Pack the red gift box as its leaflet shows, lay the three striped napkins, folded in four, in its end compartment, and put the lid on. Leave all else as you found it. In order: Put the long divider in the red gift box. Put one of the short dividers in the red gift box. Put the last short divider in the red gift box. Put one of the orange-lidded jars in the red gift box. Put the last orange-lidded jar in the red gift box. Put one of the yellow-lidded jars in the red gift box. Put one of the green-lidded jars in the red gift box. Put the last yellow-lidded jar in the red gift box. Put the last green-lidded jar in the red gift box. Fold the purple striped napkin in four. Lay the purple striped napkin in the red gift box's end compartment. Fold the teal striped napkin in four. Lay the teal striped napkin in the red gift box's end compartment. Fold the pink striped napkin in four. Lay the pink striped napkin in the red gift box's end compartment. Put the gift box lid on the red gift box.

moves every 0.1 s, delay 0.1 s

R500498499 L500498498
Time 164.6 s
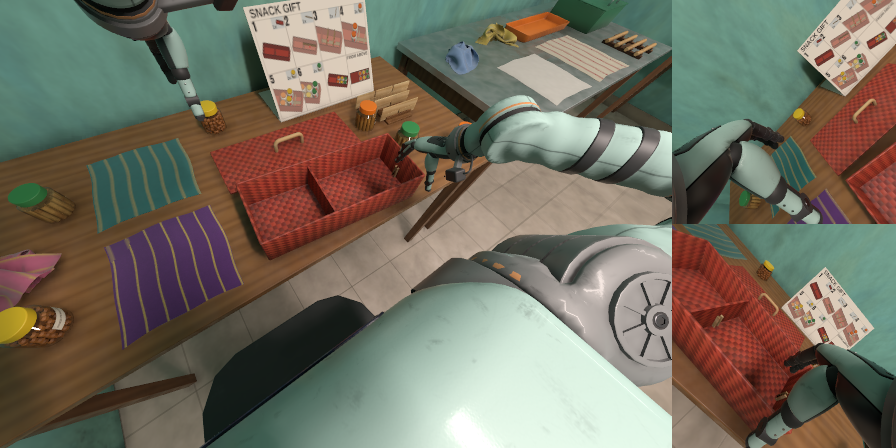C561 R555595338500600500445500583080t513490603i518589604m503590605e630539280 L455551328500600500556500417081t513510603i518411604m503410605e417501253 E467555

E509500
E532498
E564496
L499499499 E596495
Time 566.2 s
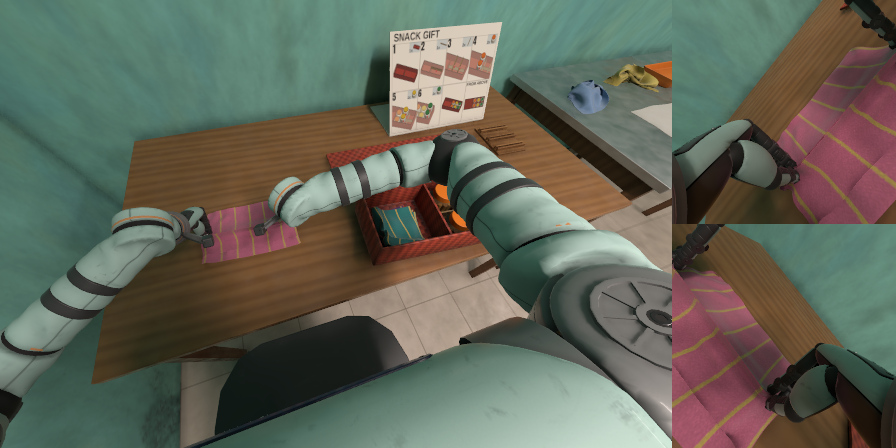C559 R475628332500600500458500591000t512525604i520536603m503539605e558567325 L429627318500600500518500402000t511469605i515458605m503459605e392596233 E483552

R501482499 L501481499
R501482499e499486503 L501481499
R501481499 L501482498
R502481497 L501481497
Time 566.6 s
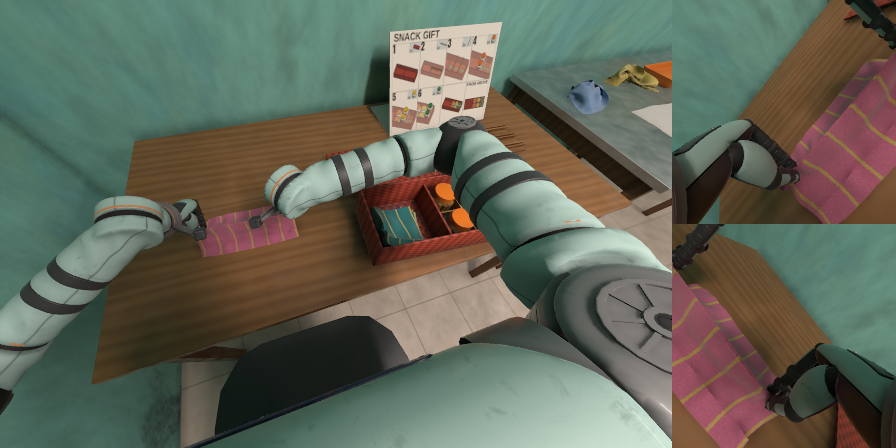C559 R475620332500600500458500591000t512525604i520536603m503539605e558562326 L429620317500600500518500402000t511469605i515458605m503459605e390593235 E483552

R502481497 L501481497
R502482496 L502482496
R502482496 L501482495
R502482495 L501482495
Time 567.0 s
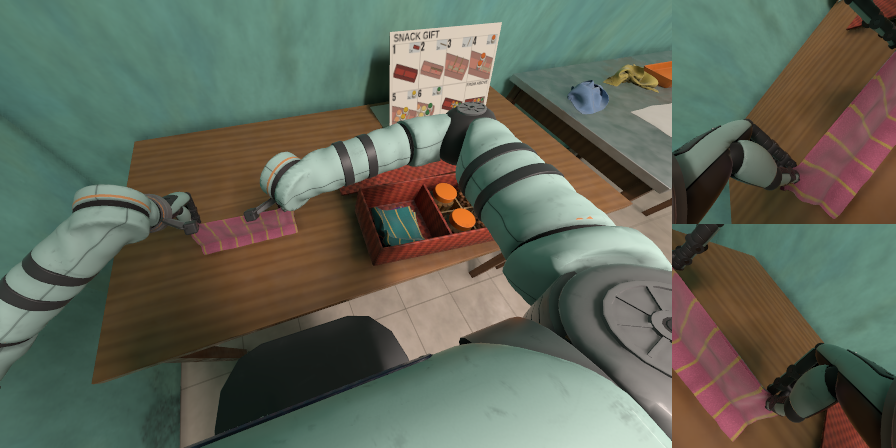C559 R476612331500600500458500591000t512525604i520536603m503539605e558557327 L429612316500600500518500402000t511469605i515458605m503459605e389589237 E483552

R502482495 L502482495
R503483495 L502482495
R503484495 L501484494
R502486496 L501486495
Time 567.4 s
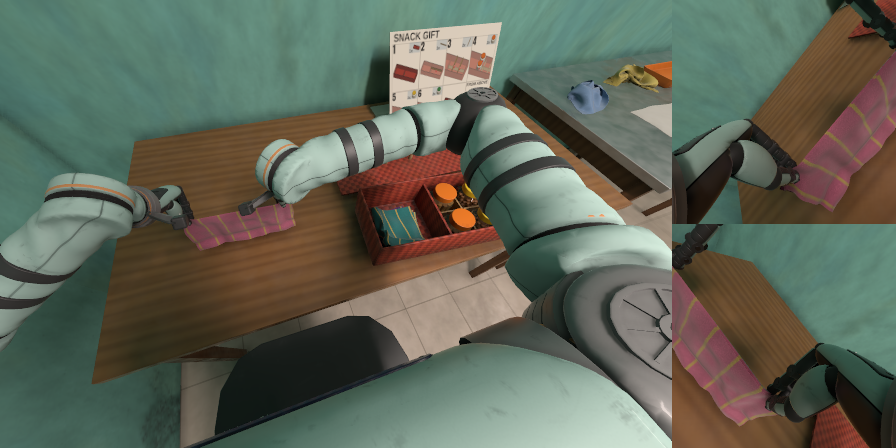C559 R477605329500600500458499591000t512525604i520536603m503539605e559552327 L430605314500600500518500402000t511469605i515458605m503459605e386585238 E483552

R502488497 L501488496
R502490497 L501490497
R502492497 L501492498
L501495498
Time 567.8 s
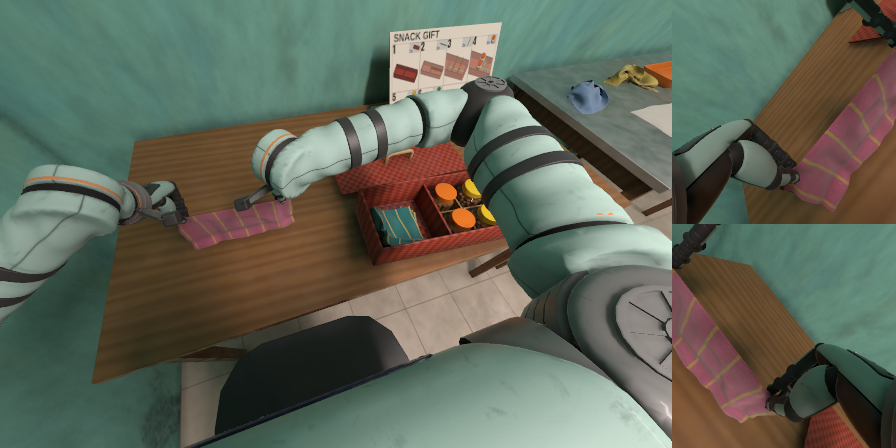C559 R477600328500600500458500591000t512525604i520536603m503539605e559549328 L430600313500600500518500402000t511469605i515458605m503459605e385582239 E483552

hold
hold
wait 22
R501502500 L500502501
R500506502 L500506502
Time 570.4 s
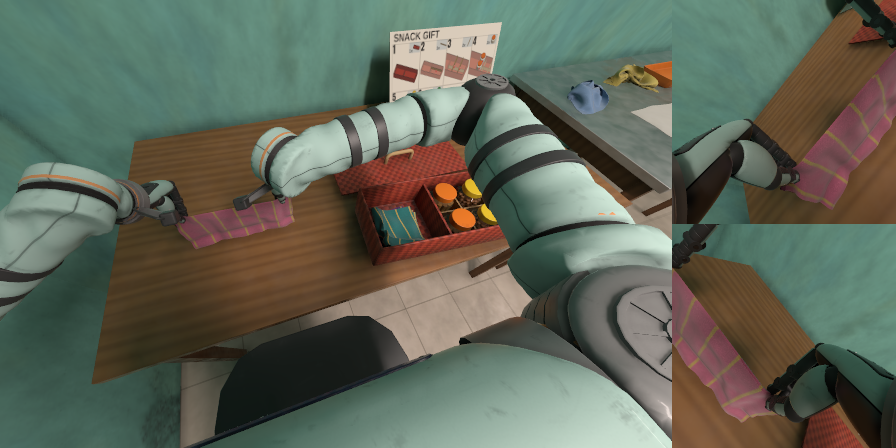C559 R477600328500600500459500591000t512525604i520536603m503539605e559548328 L430600313500600500518500402000t511469605i515458605m503459605e385581239 E483552

R500508504 L499508503
R500510505 L499509505
R499510507 L498510507
R499510508 L498510508
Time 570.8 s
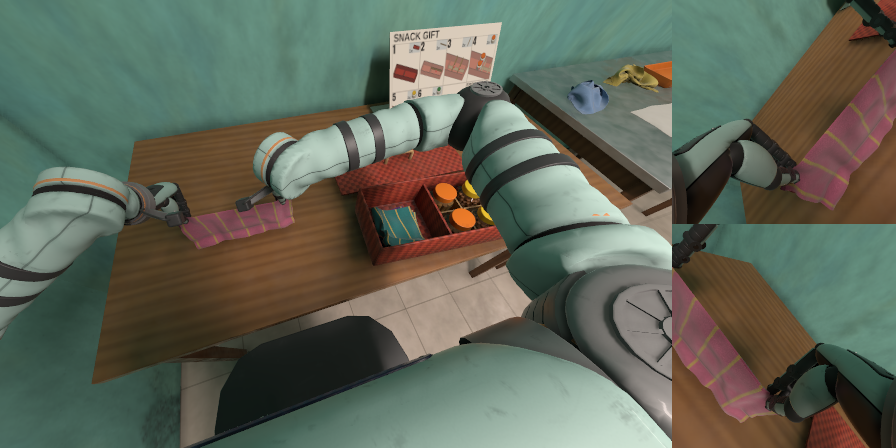C559 R476604329500600500459500591000t512525604i520536603m503539605e559551327 L429604314500600500518500402000t511469605i515458605m503459605e386584239 E483552

R498510509 L498510509
R498510510 L497509510
R498509510 L497509509
R498510509 L498510509
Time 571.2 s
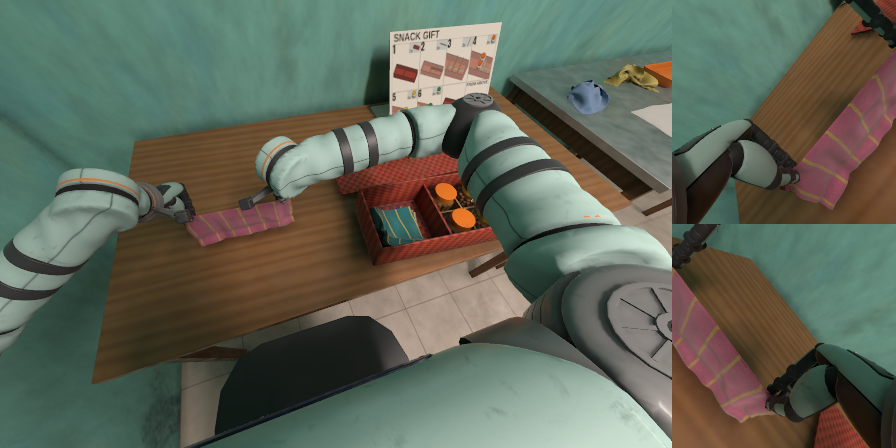C559 R475609334500600500458500591000t512525604i520536603m503539605e558555327 L428608319500600500518500402000t511470605i515458605m503459605e388586240 E483552

R499510509 L498510509
R499510509 L497510509
R498510509 L497510509
R499511509 L498510509
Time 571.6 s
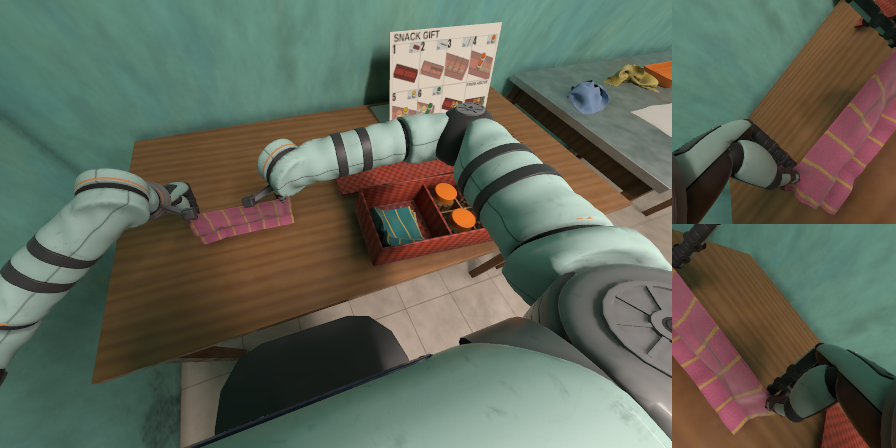C559 R474613338500600500458500591000t512525604i520536603m503539605e557558327 L427613323500600500518500402000t511470605i515458605m503459605e390588241 E483552

R499511509 L498510509
R498510509 L497510509
R498510509 L498510509
R499510509 L497509509
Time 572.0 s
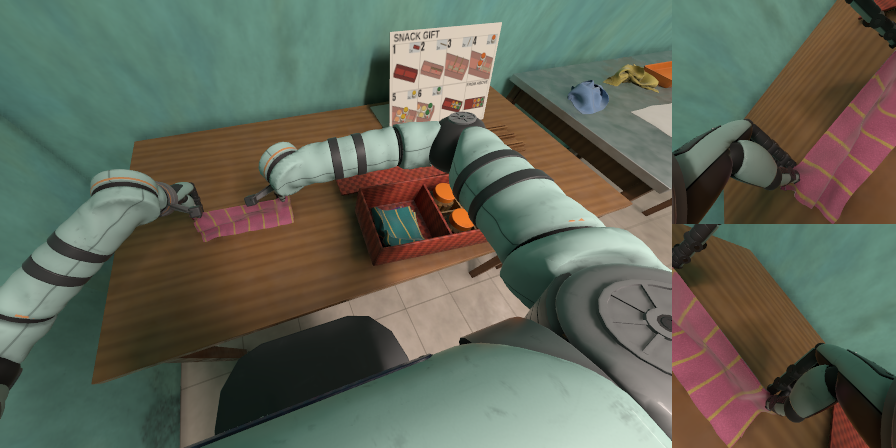C559 R472618342500600500458500591000t512525604i520536603m503539605e556561326 L425618327500600500518500402000t511470605i515458605m503459605e392590242 E483552

R499509510 L497509509
R498509510 L497509510
R498509510 L497509510
R498509510 L497509510
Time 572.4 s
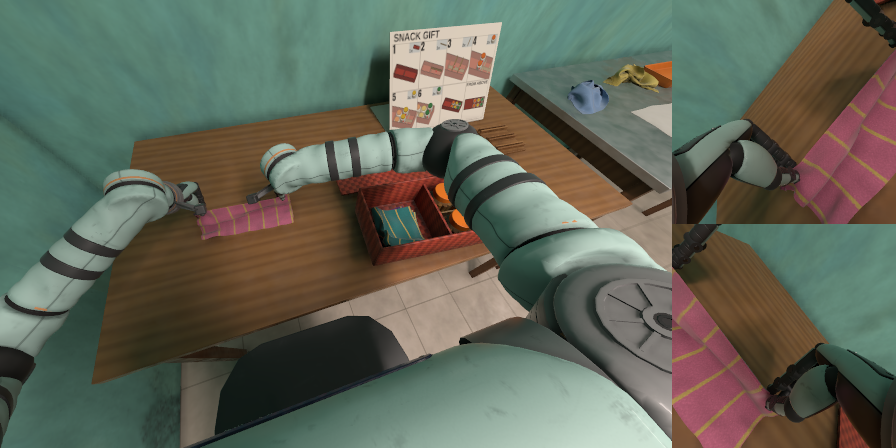C559 R471623347500600500458500591000t512525604i520536603m503539605e555564325 L424623332500600500518500402000t511470605i515458605m503459605e393592244 E483552

R498509510 L497508510
R498509511 L497508510
R498509511 L497508510
R499508510 L498508510
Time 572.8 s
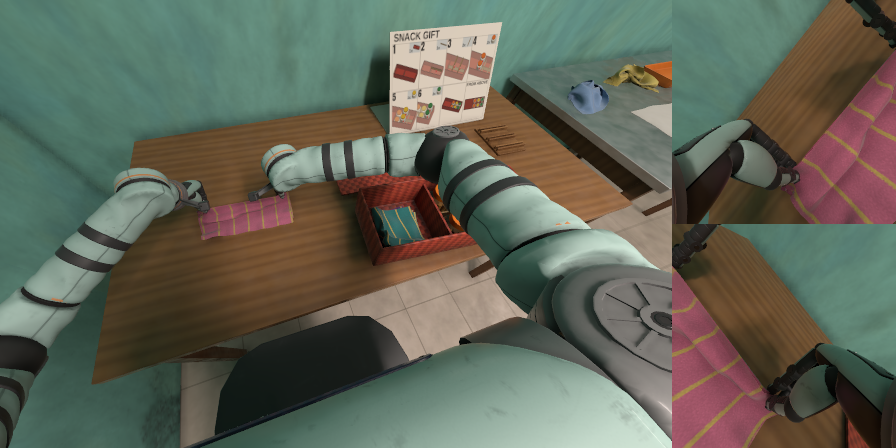C559 R469627352500600500458500591000t512525604i520536603m503539605e552566324 L422627337500600500518500402000t511470605i515458605m503459605e396593246 E483552

R499507508 L498507508
R499506507 L498506507
R500505506 L498505505
R500504504 L499503504
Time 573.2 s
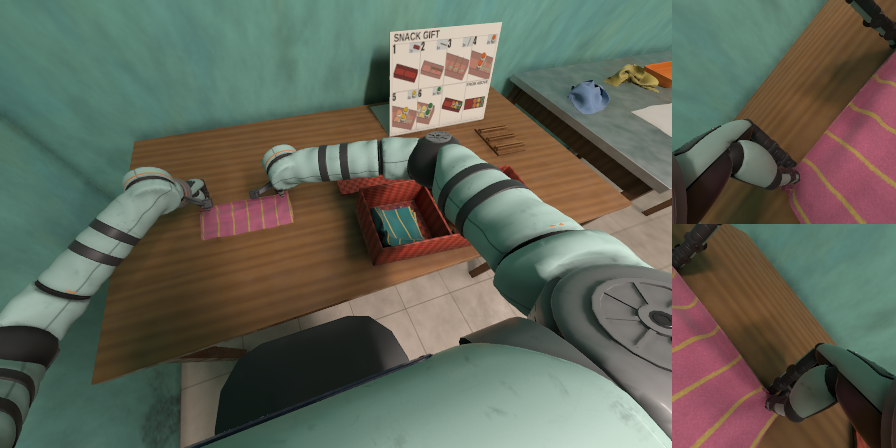C559 R468631356500600500458500591000t512525604i520536603m503539605e550568323 L421631341500600500518500402000t511470605i515458605m503459605e398593249 E483552

hold
hold
hold
Rt502516496
Rt501510497i498501500m501502499 Lt503490496i502505498m500499499
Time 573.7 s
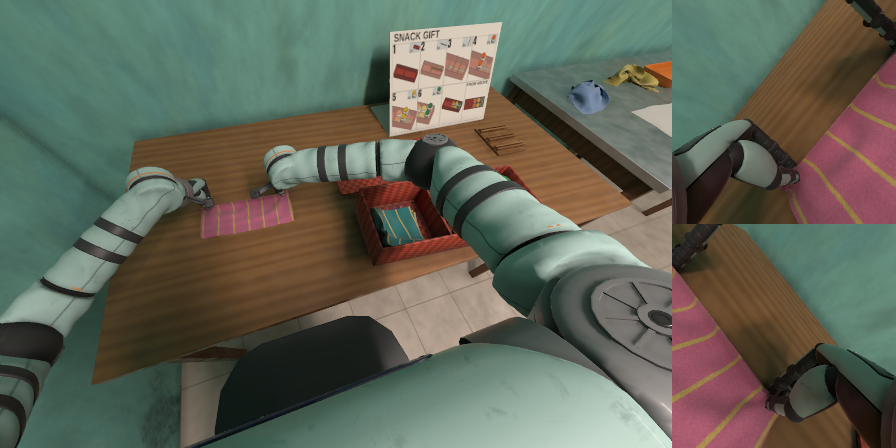C559 R468632357500600500458500591000t512525604i520536603m503539605e549569323 L421632342500600500518500402000t511470605i515458605m503459605e398593249 E483552

Rt501500499i498513502m500513500 Lt502502498i502493500m500488500
Rt500493500i498522502m500519500 Lt502511499i502487499m500483500
Rt500490501i499522501 Lt501514500i502481500m501486500
Rt500492501m500511501 Li501485500m501489500
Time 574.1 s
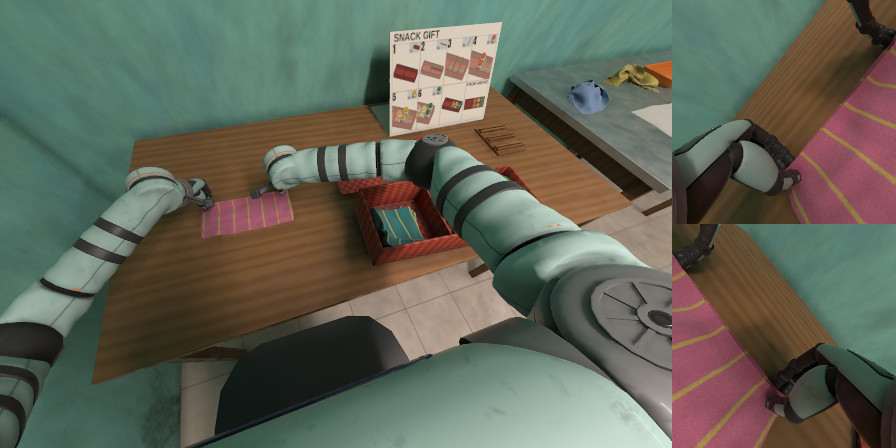C559 R468632357500600500458500591015t513523604i518550605m503553605e550569323 L420632342500600500518500402013t513474604i517450605m503447605e398593249 E483552

Lt500505500i501492500
Ri500502500 Li500498500m500497500
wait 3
R501498500
hold
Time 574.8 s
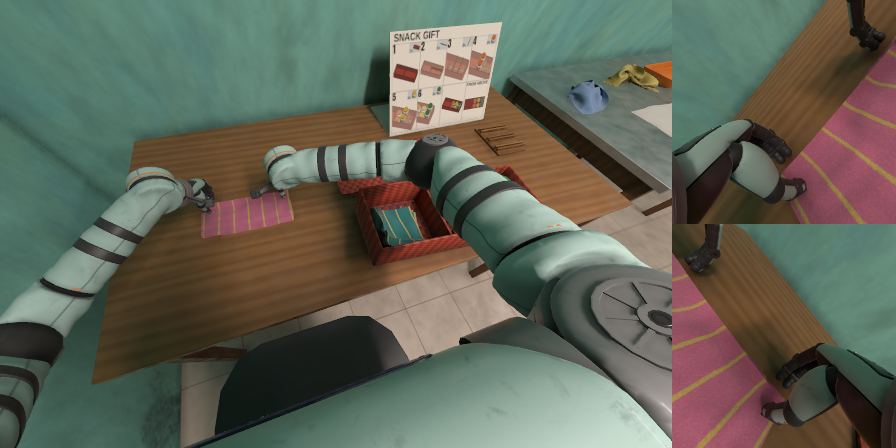C559 R468632357500600500458500591030t513518605i518561606m503560606e550569323 L420632342500600500518500402030t513482604i518439605m504439605e398593249 E483552

R501497499 L501497499
hold
R501497499 L500496499
R501496499 L501496499
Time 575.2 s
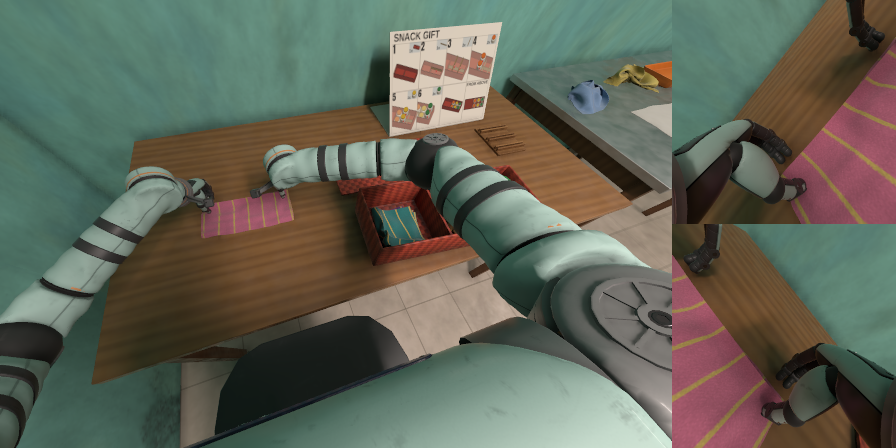C559 R468632357500600500458500591030t513518605i518561606m503560606e550569323 L420632342500600500518500402030t513482604i518439605m504439605e398593249 E483552

R501494499 L501494500
R501493499 L501493500
R501491499e498493502 L501491499
R501489499 L501489499
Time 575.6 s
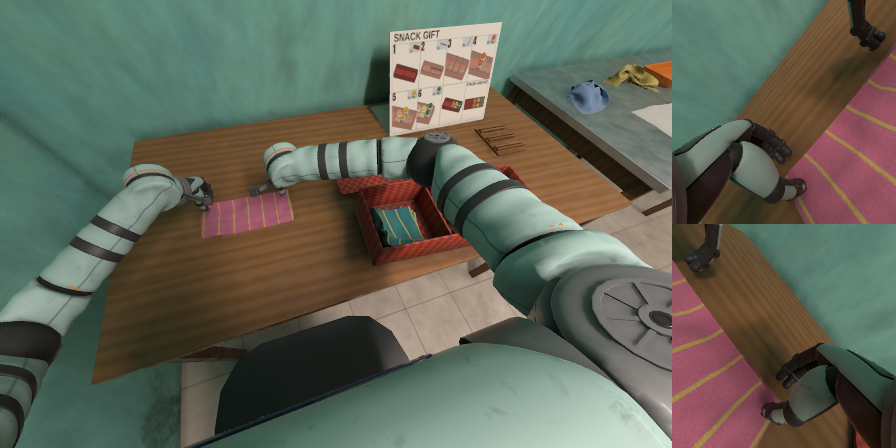C559 R468630357500600500458500591030t513518605i518561606m503560606e550568323 L420630342500600500518500402030t513482604i518439605m504439605e398592250 E483552

R501487499 L501487499
R500486499 L501485499
R500486499 L501486499
R501487499 L500487499
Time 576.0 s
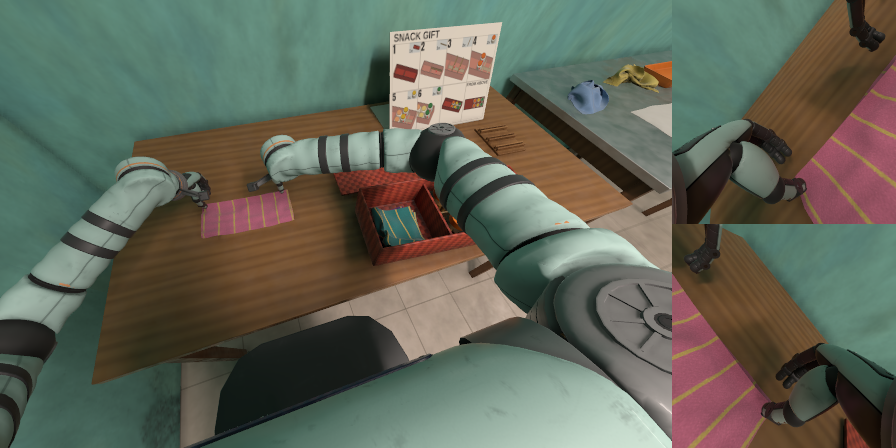C559 R468625357500600500458500591030t513518605i518561606m503560606e550564324 L420625342500600500518500402030t513482604i518439605m504439605e397591250 E483552

R501489499 L500489499
R501492499 L501492499
hold
hold
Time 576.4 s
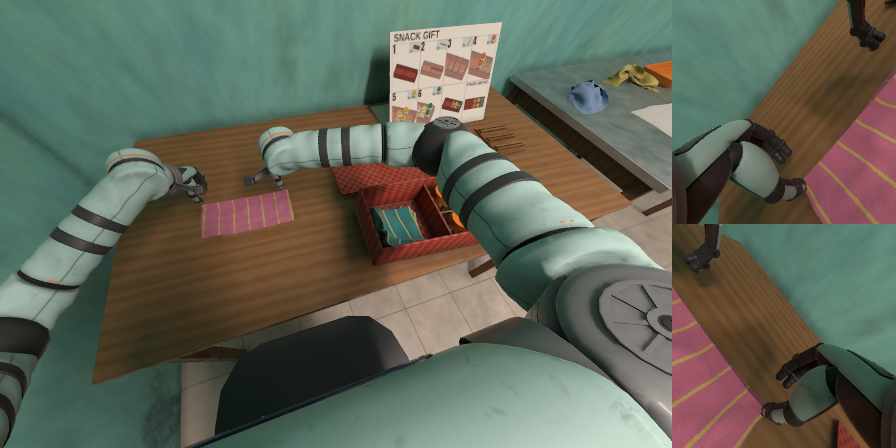C559 R468621357500600500458500591030t513518605i518561606m503560606e551562325 L420621342500600500518500402030t513482604i518439605m504439605e396589251 E483552

R501498499
hold
L501498499t500503500i500497500m500497500
R505495500 L502498499500501500500t500506500i500495500m500494500
R510490502500499500500 L503498499500503500500i500495500
R514487503 L504497499500506500500
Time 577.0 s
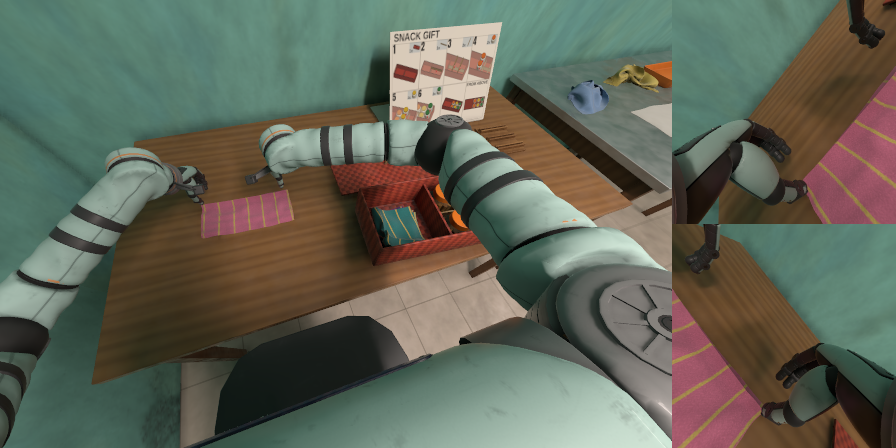C559 R469620357500600500458500591030t513518605i518561606m503560606e552562325 L421621342500600500517500401038t513486604i518435605m504435605e396589251 E483552

R516485503500499500500 L505497499500507500500
R519481504500498500500 L505498498500508500500
R523478505500498500500 L506498498500509500500
R526476506500498500500 L507497498500510500500
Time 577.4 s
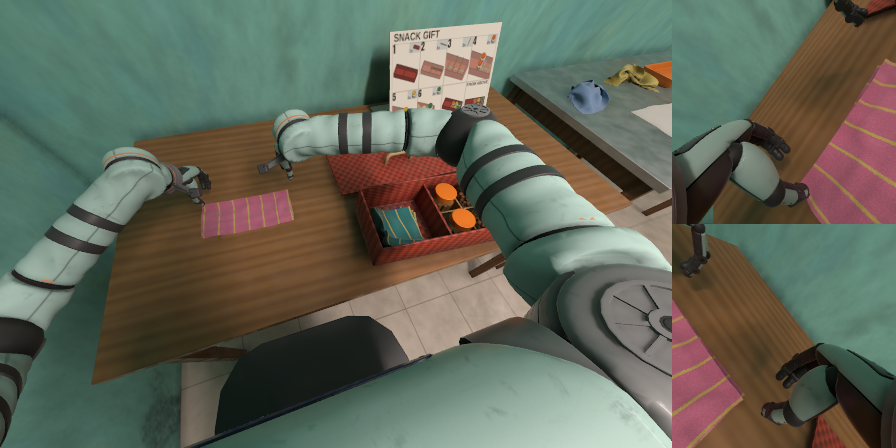C559 R476613359500600501456499590030t513518605i518561606m503560606e559558326 L423621342500600500505500400042t513488604i518434605m504433605e395588251 E483552

R529473507499497499500 L507497497500512500500
R532470507499497499500 L507497497500514500500
R535470508500497500500 L508497498500514500500
R541477510500496500500e537483492 L509496498500515500500
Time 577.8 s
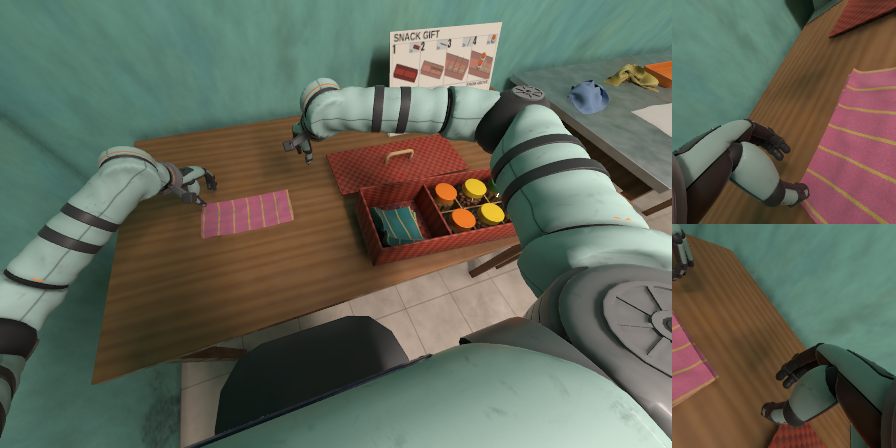C559 R490601363500600500452500588030t513518605i518561606m503560606e572551326 L425620341500600500486500401042t513488604i518434605m504433605e394587250 E483552

R545485511499496500500 L509496498500515500500
R547492512499495500500 L509497497500515500500
R549497513500495499500 L509497497500516500500
R549497513500495499500 L509498498500516500500
